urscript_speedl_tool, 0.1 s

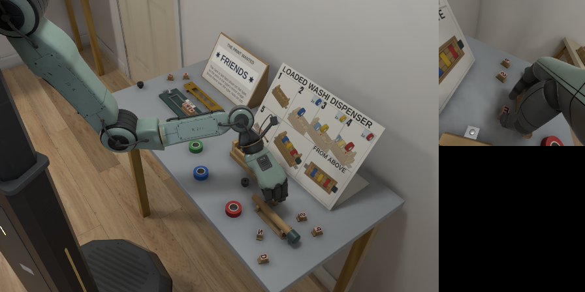R 179 943 791, 17 98 9, 44 1 -90, 17, tips 19 31 149, 20 82 150, 8 52 89, -13 49 80. Base. Camera 996, 1 69 73, 100 -1 0

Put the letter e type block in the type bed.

speedl(in_tool([-0.020, 0.008, 0.036, 0.00, 0.00, 0.00]), a=5)
rq_move(217)
set_thumb([0.000, 0.000, 0.000])
set_index([0.000, 0.000, 0.000])
set_middle([0.000, 0.000, 0.000])
set_ring([0.000, 0.000, 0.000])
set_base([0.000, 0.000, 0.00])
